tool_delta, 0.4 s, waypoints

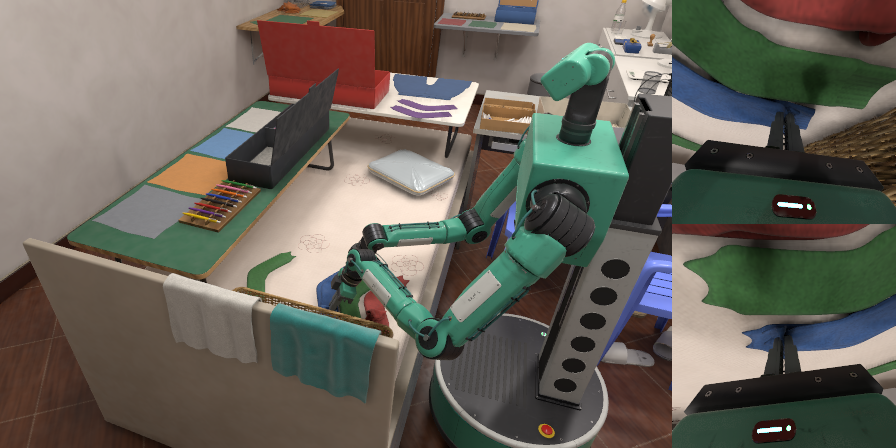R 56 1124 1321, -35 90 24, -58 -1 -82, 3. L -8 1124 1144, -43 90 -2, 7 1 -100, 3. Base. Camera 1150, 0 57 82, 100 0 0

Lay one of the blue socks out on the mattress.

R500495500500500500535 L500505500500500500533 B500500500
